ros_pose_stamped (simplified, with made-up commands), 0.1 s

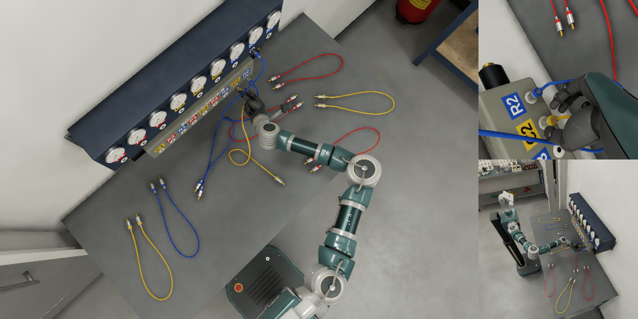R 687 -450 169, 100 -1 0, -1 -54 -84, 26, tips 15 26 125, 24 66 126, 7 69 125, -10 40 66, -21 39 60. Base. Camera 320 -83 1322, 16 -15 -97, -68 -73 0
pose: {position: {x: 0.6872, y: -0.4505, z: 0.1691}, orientation: {x: -0.621, y: 0.341, z: -0.621, w: 0.336}}
gripper: {position: 0.0264}
thumb: {thumb_x: 0.0155, thumb_y: 0.0262, thumb_z: 0.1246}
index: {index_x: 0.0237, index_y: 0.0663, index_z: 0.1258}
middle: {middle_x: 0.0067, middle_y: 0.0688, middle_z: 0.1254}
ring: {ring_x: -0.0105, ring_y: 0.0405, ring_z: 0.0660}
little: {little_x: -0.0211, little_y: 0.0393, little_z: 0.0598}
base: {forward: 0.0000, left: 0.0000, turn_left: 0.000}

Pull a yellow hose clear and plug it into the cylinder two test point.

pose: {position: {x: 0.6829, y: -0.4518, z: 0.1710}, orientation: {x: -0.621, y: 0.341, z: -0.621, w: 0.336}}
gripper: {position: 0.0247}
thumb: {thumb_x: 0.0155, thumb_y: 0.0266, thumb_z: 0.1247}
index: {index_x: 0.0236, index_y: 0.0664, index_z: 0.1258}
middle: {middle_x: 0.0061, middle_y: 0.0670, middle_z: 0.1253}
ring: {ring_x: -0.0106, ring_y: 0.0408, ring_z: 0.0660}
little: {little_x: -0.0216, little_y: 0.0393, little_z: 0.0598}
base: {forward: 0.0001, left: 0.0000, turn_left: 0.000}
